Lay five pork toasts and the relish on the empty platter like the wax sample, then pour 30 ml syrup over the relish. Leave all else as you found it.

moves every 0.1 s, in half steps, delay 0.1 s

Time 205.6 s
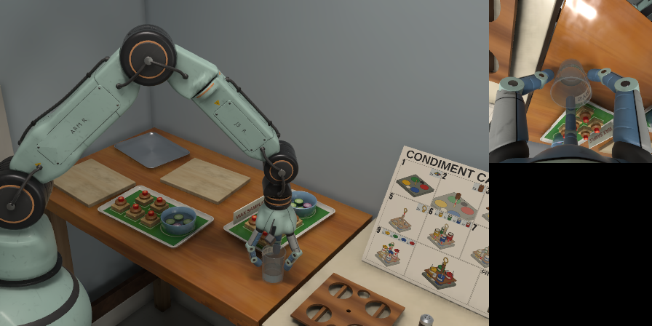C528 R523702507500600500426501567061t500461646i534520647m469518646e458581504

Ri501500500
R500492500
R500478500
R498456500
R498432500
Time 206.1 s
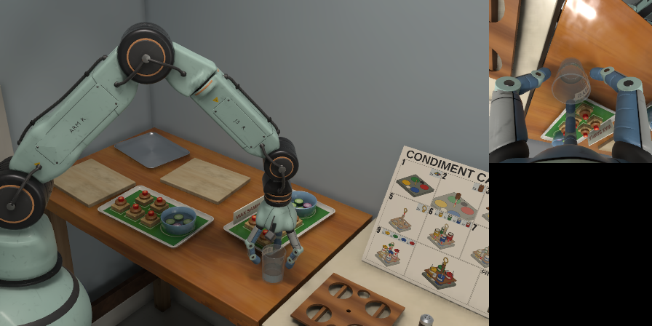C528 R523698507500600500426501567069t500457646i537521647m464521646e457580504

R486420497
R465416494
R445422492
R429432489500502502500
R422442488
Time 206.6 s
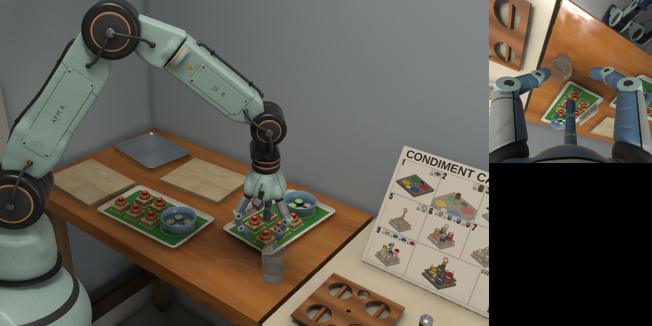C528 R514677506501600500426501567069t500458646i536521647m464521646e443568502

R422446488500500502500
R437460491
R455482493
R476498497
R490502499
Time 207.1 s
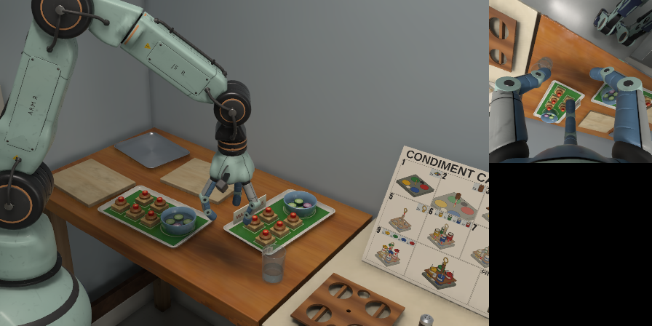C528 R497667503501600500426501567069t500458646i536521647m464521646e424558500

R498500500
hold
hold
hold
hold
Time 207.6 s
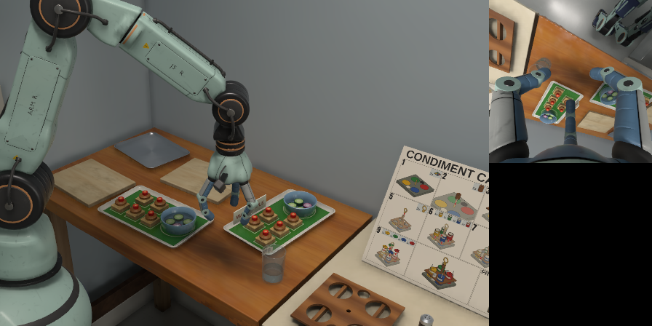C528 R497667503500600500426500567069t500458646i536521647m464521646e423558500

hold
hold
hold
hold
hold
